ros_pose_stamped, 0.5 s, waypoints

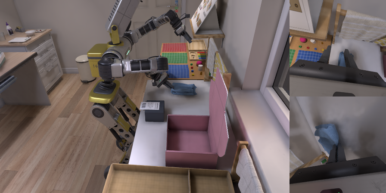R 380 112 21, 77 -1 -64, -64 1 -77, 4. L 492 238 326, 64 0 -76, -1 -100 0, 42. Base. Camera 442 -1194 810, -17 82 -55, 99 16 -6
right_pose: {position: {x: 0.3799, y: 0.1120, z: 0.0207}, orientation: {x: -0.637, y: 0.644, z: -0.301, w: 0.297}}
right_gripper: {position: 0.0044}
left_pose: {position: {x: 0.4919, y: 0.2381, z: 0.3265}, orientation: {x: -0.939, y: 0.006, z: -0.343, w: 0.000}}
left_gripper: {position: 0.0419}
base: {forward: 0.0000, left: 0.0000, turn_left: 0.000}

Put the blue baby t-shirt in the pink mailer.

right_pose: {position: {x: 0.3889, y: 0.1116, z: 0.0490}, orientation: {x: -0.646, y: 0.651, z: -0.284, w: 0.280}}
right_gripper: {position: 0.0000}
left_pose: {position: {x: 0.4920, y: 0.2381, z: 0.3264}, orientation: {x: -0.939, y: 0.007, z: -0.343, w: 0.000}}
